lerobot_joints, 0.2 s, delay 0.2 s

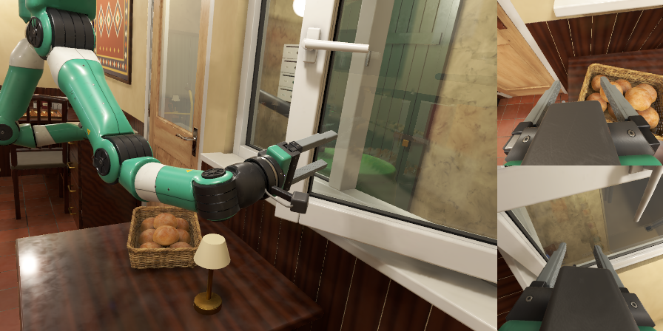R joints 72 41 58 -80 77 25, 380 -610 528, 97 12 20, -16 -33 93, 55. L joints 0 -30 128 0 -45 0, 310 200 253, 80 0 -60, 0 -100 0, 80. Torso joints 434. Base. Camera -100 -1058 665, 55 79 -27, 83 -54 11
{"right_j1.pos": 71.9, "right_j2.pos": 41.2, "right_j3.pos": 58.3, "right_j4.pos": -80.0, "right_j5.pos": 77.1, "right_j6.pos": 25.2, "right_grip.pos": 68, "left_j1.pos": 0.1, "left_j2.pos": -29.9, "left_j3.pos": 127.7, "left_j4.pos": 0.0, "left_j5.pos": -44.6, "left_j6.pos": 0.0, "left_grip.pos": 100, "t1.pos": 433.6, "forward.pos": 0.0, "left.pos": 0.0, "turn_left.pos": 0.0}

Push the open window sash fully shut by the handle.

{"right_j1.pos": 72.8, "right_j2.pos": 60.8, "right_j3.pos": 52.8, "right_j4.pos": -85.6, "right_j5.pos": 88.0, "right_j6.pos": 29.6, "right_grip.pos": 68, "left_j1.pos": 0.0, "left_j2.pos": -29.9, "left_j3.pos": 127.7, "left_j4.pos": -0.2, "left_j5.pos": -44.7, "left_j6.pos": 0.3, "left_grip.pos": 100, "t1.pos": 433.6, "forward.pos": 0.1, "left.pos": 0.2, "turn_left.pos": 0.0}
